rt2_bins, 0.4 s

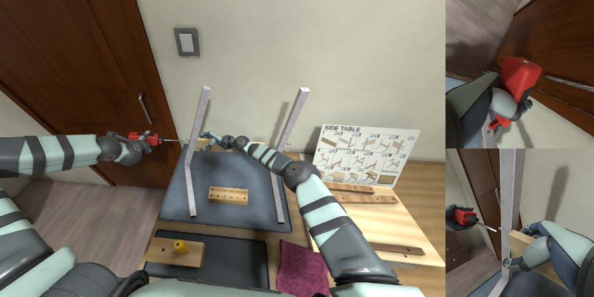R 609 162 189, -32 84 -43, 89 42 17, 49, tips 13 8 104, 19 70 105, 4 70 106, -11 71 102. L 585 376 255, 100 -3 2, -3 -38 93, 10, tips 17 -26 101, 18 -51 104, 4 -46 101, -10 -54 101. Base. Head 6 48. Camera 134 10 701, 67 6 -74, 10 -100 0

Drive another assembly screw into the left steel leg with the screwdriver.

0 128 128 128 128 128 128 98 128 128 128 127 128 128 128 128 128 128 128 128 131 121 114 128 128 128 255 128 128 128 128 128 128 128 128 128 128 128 128 128 128 128 128 128
